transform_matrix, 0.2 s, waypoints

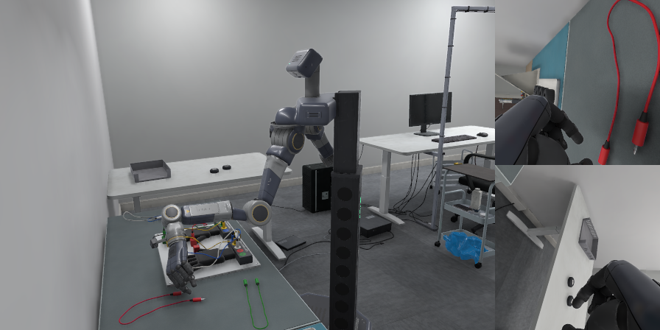R 321 -445 1073, 20 -61 -77, 95 31 0, 11, tips 15 28 124, 15 65 125, 6 44 74, -10 40 66, -21 39 60. L 280 659 812, -57 -5 -82, 9 -100 -1, 10, tips 15 -29 124, 15 -64 125, 7 -43 74, -10 -40 66, -21 -39 59. Base. Camera -264 1507 1451, 36 -90 -25, -93 -36 -4
right matrix: -0.239 0.950 0.202 0.321 0.729 0.313 -0.609 -0.445 -0.641 0.002 -0.767 1.073; gripper: 0.011; thumb: 0.015 0.028 0.124; index: 0.015 0.065 0.125; middle: 0.006 0.044 0.074; ring: -0.010 0.040 0.066; little: -0.021 0.039 0.060
left matrix: 0.817 0.092 -0.570 0.280 0.078 -0.996 -0.048 0.659 -0.572 -0.005 -0.820 0.812; gripper: 0.010; thumb: 0.015 -0.029 0.124; index: 0.015 -0.064 0.125; middle: 0.007 -0.043 0.074; ring: -0.010 -0.040 0.066; little: -0.021 -0.039 0.059
base: 0.000 0.000 0.000

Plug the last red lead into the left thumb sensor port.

right matrix: -0.238 0.950 0.202 0.321 0.729 0.312 -0.609 -0.445 -0.641 0.002 -0.767 1.073; gripper: 0.012; ring: -0.010 0.040 0.065; little: -0.021 0.038 0.058
left matrix: 0.621 0.092 -0.779 0.290 0.060 -0.996 -0.070 0.661 -0.782 -0.003 -0.623 0.816; thumb: 0.015 -0.028 0.124; index: 0.015 -0.065 0.125; middle: 0.006 -0.043 0.074
base: 0.000 0.000 -0.001
